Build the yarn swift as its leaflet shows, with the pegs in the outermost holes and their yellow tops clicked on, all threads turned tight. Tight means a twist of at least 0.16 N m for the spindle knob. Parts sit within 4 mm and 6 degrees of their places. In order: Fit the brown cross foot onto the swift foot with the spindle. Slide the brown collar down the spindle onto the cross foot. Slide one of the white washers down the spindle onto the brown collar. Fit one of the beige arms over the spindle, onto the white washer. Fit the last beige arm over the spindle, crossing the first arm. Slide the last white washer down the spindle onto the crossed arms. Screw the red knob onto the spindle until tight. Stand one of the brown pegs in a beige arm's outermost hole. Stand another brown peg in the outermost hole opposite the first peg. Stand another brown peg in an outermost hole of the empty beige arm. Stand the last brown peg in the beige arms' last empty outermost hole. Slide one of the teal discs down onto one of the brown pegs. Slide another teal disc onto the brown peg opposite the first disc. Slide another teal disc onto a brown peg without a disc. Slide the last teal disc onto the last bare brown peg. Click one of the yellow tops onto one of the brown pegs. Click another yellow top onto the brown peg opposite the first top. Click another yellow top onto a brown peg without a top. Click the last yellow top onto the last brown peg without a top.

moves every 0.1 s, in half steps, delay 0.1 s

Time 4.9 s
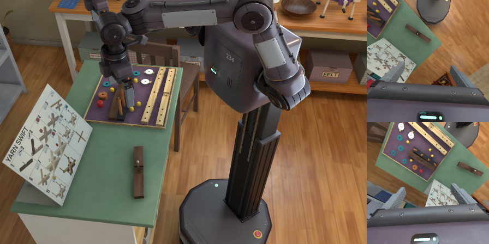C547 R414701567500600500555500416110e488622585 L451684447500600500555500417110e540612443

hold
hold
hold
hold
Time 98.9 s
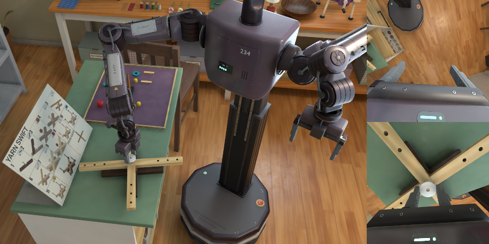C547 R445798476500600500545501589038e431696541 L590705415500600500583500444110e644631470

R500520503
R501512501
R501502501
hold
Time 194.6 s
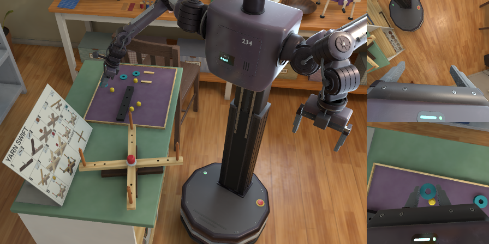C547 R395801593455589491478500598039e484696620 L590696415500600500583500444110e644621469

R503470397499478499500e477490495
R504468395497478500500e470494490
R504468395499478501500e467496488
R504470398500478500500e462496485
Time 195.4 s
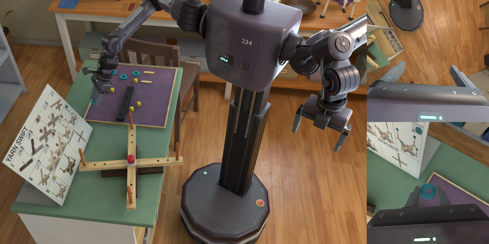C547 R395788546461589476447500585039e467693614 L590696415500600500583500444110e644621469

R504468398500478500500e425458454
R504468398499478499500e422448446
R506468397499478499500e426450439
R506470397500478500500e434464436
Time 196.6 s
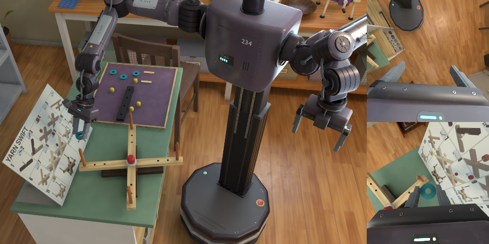C547 R396771478478589460413500550039e433678571 L590696415500600500583500444110e644621470

R505502455500490500500
R504510470500494500500
R503508486
hold
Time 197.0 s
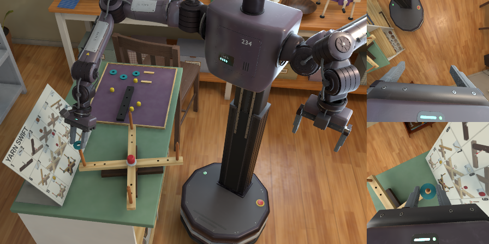C547 R397772470480589459411500545039e431678564 L590696415500600500583500444110e644621470

hold
hold
hold
R503504500
R503510500
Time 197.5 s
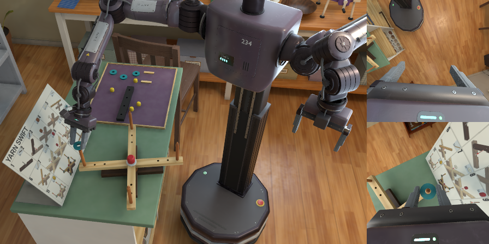C547 R396772470480589459411500545039e431678564 L590696415500600500583500444110e644621470

R504524501
R503538503
R503552503e497510475
R501558501
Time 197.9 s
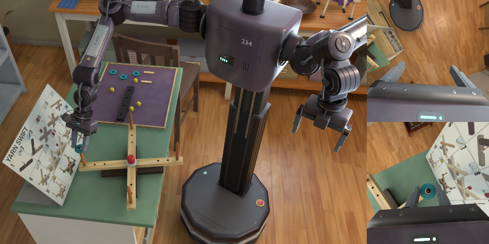C547 R397778470480589459411500545039e431680562 L590696415500600500583500444110e644621470

R501560501
R501562501
R501562501499498501500
R503558503
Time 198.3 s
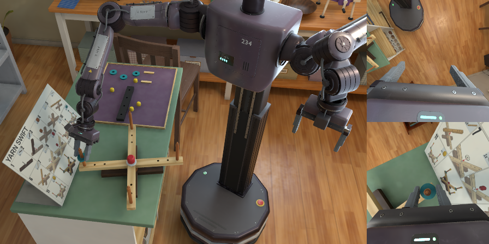C547 R397794470480589459411500545039e430686554 L590696415500600500583500444110e644621470

R504540501
R503522500500500500514
hold
R503500503
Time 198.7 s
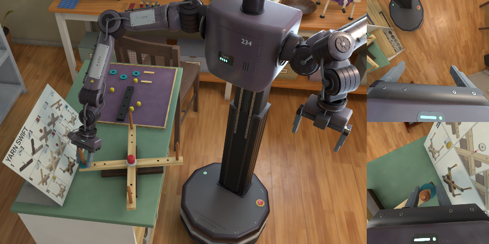C547 R397802470480589459410500544039e431689551 L590696415500600500583500444110e644621470

hold
hold
hold
hold
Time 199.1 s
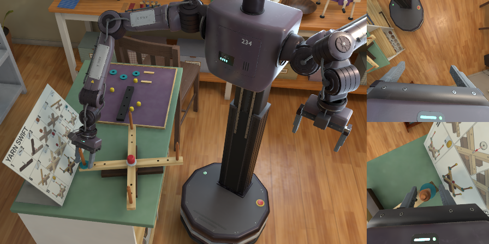C547 R397802470480589459410500544053e431689552 L590696415500600500583500444110e644621470

hold
R501478501
R501454501
R501424501
R503402503500502500500
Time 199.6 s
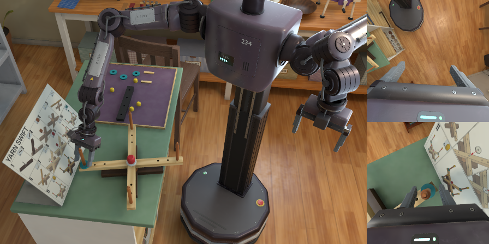C547 R397796470480589459410500544053e430685556 L590696415500600500583500444110e644621470

R503392514500506500500e501456545
R503402531501510501500
R506442565501520501500
R510484596501532499500
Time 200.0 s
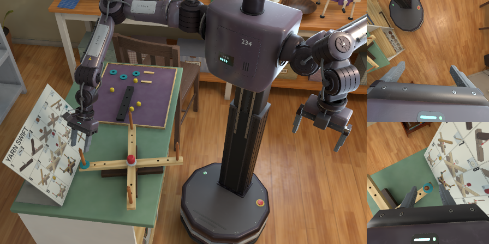C547 R397776473477589460412500548053e431678566 L590696415500600500583500444110e644621470

R510508610500538497500
R510518613500538500500
R511524612500538500500
R511522609500538500500
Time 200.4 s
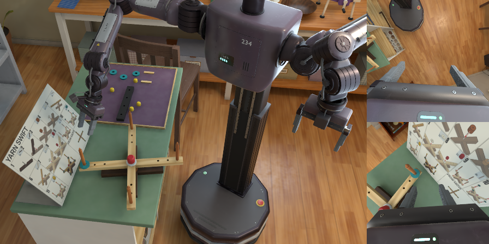C547 R399776499467589468431500572053e440680589 L590696415500600500583500444110e644621470

R511522609500538500500
R513522610500538500500
R513522610501538501500e547504557
R513522610501536501500
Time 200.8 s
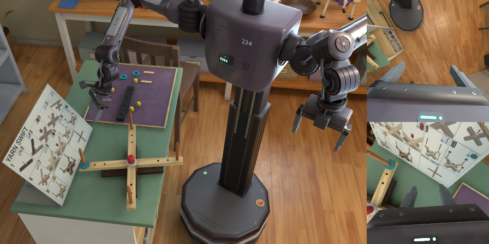C547 R402781524459589479455500589053e451681603 L590696415500600500583500444110e644621470

R513522610500536500500
R514524614501538499500
R513522610500538500500e550498540
R514522609500538500500e550500538
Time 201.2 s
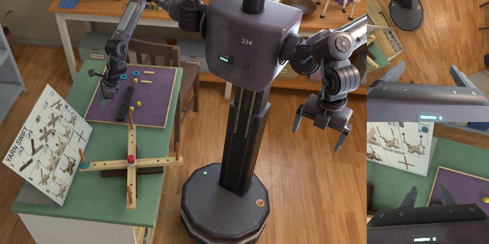C547 R405787548455589492482500598053e462680612 L590696415500600500583500444110e644621469

R515522610500538500500e544494529
R515522613500536500500e544492524
R513520610500536500500e541496524
R515522610500538500500e537498519
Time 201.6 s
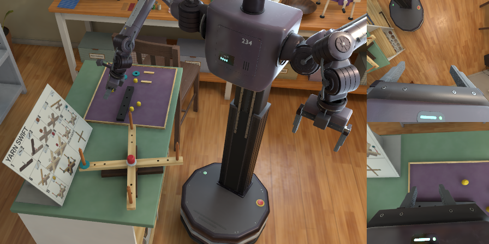C547 R408792573455589505511500599053e473679618 L590696415500600500583500444110e644621469

R515522610501538501500e533500515
R517522612501538501500e531502514
R515520610500538500500e531506514
R515520610500536500500e530510510
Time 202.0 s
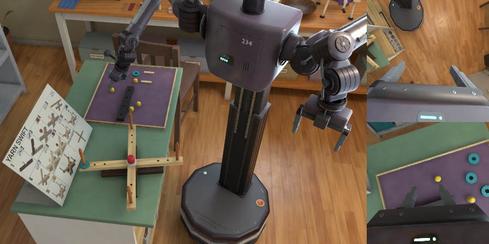C547 R411797598458589518540500592053e480679621 L590696415500600500583500444110e644621469

R517522609500536500500e523510508
R517522603500536500500e516514504
R515520590500532500500e516518504
R511518572500526500500e511518503
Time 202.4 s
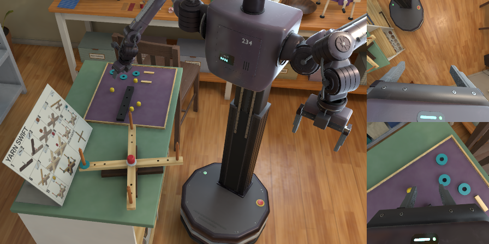C547 R415802621465589529563500577053e484682623 L590696415500600500583500444110e644621469

R511518552501518499500e501518499
R506518534503510500500
R503512517501504501500
R501502504500502500500
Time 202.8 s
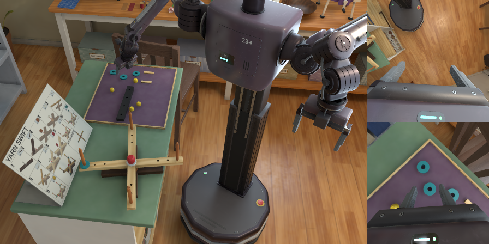C547 R416807631469589533572499569053e484686622 L590696415500600500583500444110e644621469

hold
hold
hold
hold
R503510500
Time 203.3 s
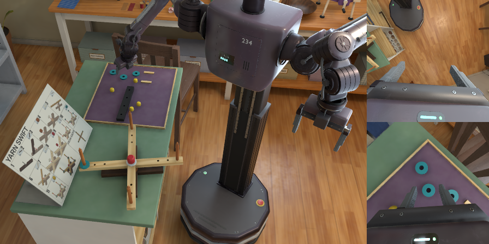C547 R416807631469589533573499569053e484686622 L590696415500600500583500444110e644621469

R501520501499500501500
R501526501e503528497
R501530501e528550500
R503530503e538560498
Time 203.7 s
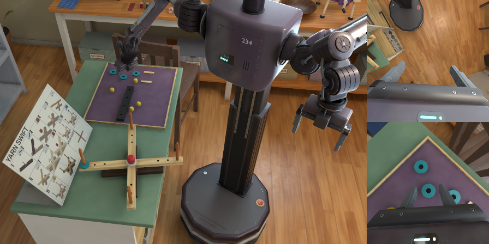C547 R416812632469589533573500569053e486693622 L590696415500600500583500444110e644621469

R504526501e532548495
R503514500e516528496
Re507510499
R501498499
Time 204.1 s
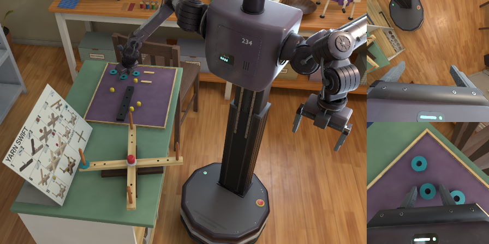C547 R416817632469589533573500569053e490700621 L590696415500600500583500444110e644621469

R501498499500500500496
hold
hold
hold
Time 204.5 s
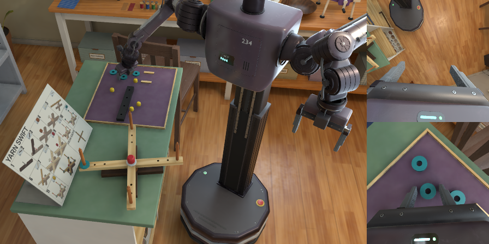C547 R416817632469589533573500569049e490700621 L590696415500600500583500444110e644621469

R503498500500500500496
hold
R503498500500500500496
hold
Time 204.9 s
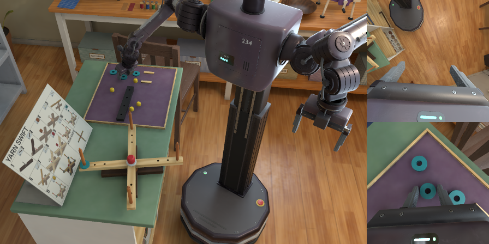C547 R416817632469589533572500569041e490700621 L590696415500600500583500444110e644621469

R501500501500500500496
hold
R501498499500500500496
R501498499
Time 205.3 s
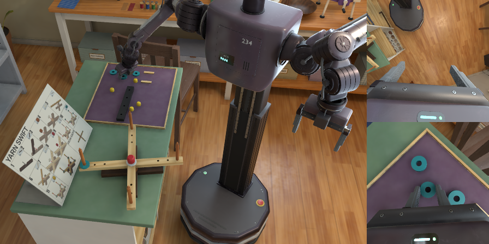C547 R416817632469589533573500569037e490700621 L590696415500600500583500444110e644621469

hold
hold
R501490501
R500478494
R495456468501492501500
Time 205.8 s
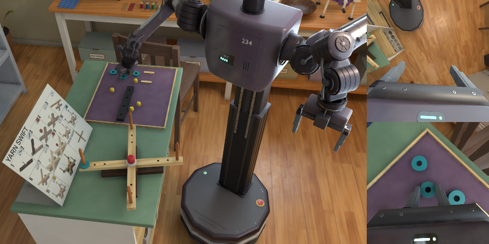C547 R416815632469589533573500569036e491698621 L590696415500600500583500444110e644621469

R489438439501484501500e487446510
R488442415500478500500e476450505
R486454400500476500500e463456498
R487460395500476500500e456460493
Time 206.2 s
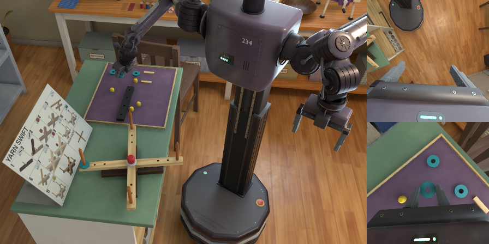C547 R414804617465589529563500578036e486687623 L590696415500600500583500444110e644621469

R492462397499476499500e467474493
R496462395499474499500e479490493
R500460397500474500500e479494493
R504460398499474501500e480496492
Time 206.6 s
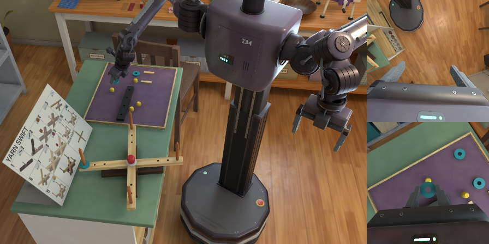C547 R411795593460589521547500588036e480684621 L590696415500600500583500444110e644621469

R509460397499476501500e474498489
R513460395500476500500e467502488
R517460397500474500500e467506485
R523460399500474500500e464506482
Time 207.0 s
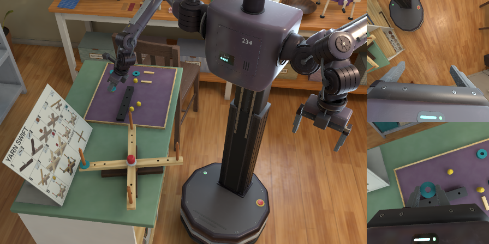C547 R413786570456589513529500596036e474684619 L590696415500600500583500444110e644621469

R529460402500476500500e457506478
R536460403500476500500e450506471
R540460405500474500500
R546460405500474500500e427486449
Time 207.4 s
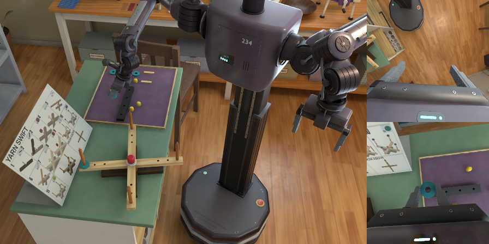C547 R419778547454589504509500600036e463685612 L590696415500600500583500444110e644621469

R551466407500476500500
R557474410500476500500
R561480412500474500500
R570488414501472499500
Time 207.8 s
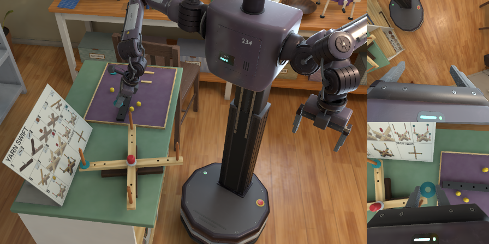C547 R430771526454589495490500599036e445681595 L590696415500600500583500444110e644621469

R577496418501472499500
R583498421499474499500
R585498424499474499500
R590498428500472500500
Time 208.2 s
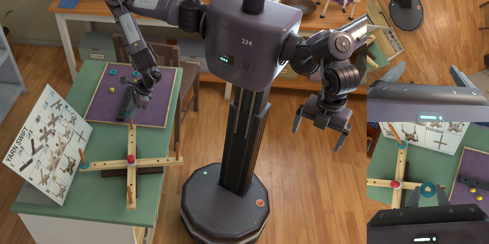C547 R444770510456589487472500596036e433679573 L590696415500600500583500444110e644621469

R593498434500472500500e495480319
R595498437500474500500e526460310
R597496441500474500500e550454317
R598498448500474500500e574454332
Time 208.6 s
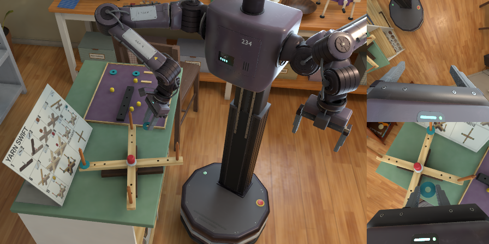C547 R467770492461589477450500587036e435672523 L590696415500600500583500444110e644621470

R594500452500474500500e587450359
R584500462501478499500e593454390
R569502472501482499500e580464424
R548510482499486499500e553488454
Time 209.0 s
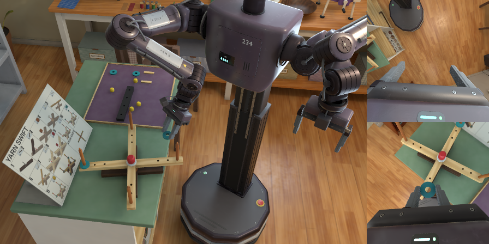C547 R486770482465589471436499576036e455663497 L591696415500600500583500444110e644621470

R530514490499490499500
R514510497
hold
hold
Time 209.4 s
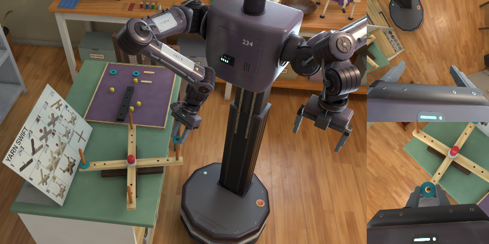C547 R492772479467589469431500572036e459664493 L590696415500600500583500444110e644621470

R500498503
hold
hold
hold
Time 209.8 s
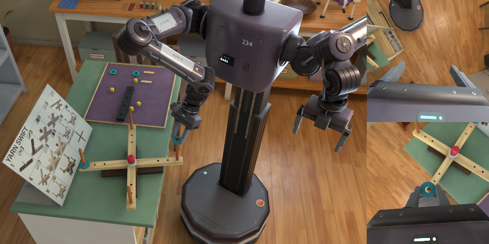C547 R492772479467589469431500572036e459664493 L590696415500600500583501444110e644621470

R496500504
hold
hold
R501498504
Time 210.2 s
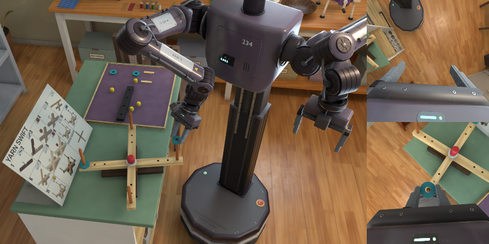C547 R491772479467589469431500572036e458664493 L590696415500600500583500444110e644621470

hold
R501502504
R501506504
R501518504
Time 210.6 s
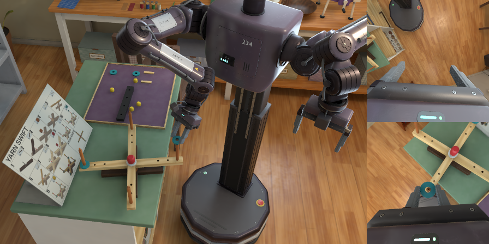C547 R492772480467589469431500572036e458664493 L590696415500600500583501444110e644621470

R500532503
R500546503
R499556504
R499562504
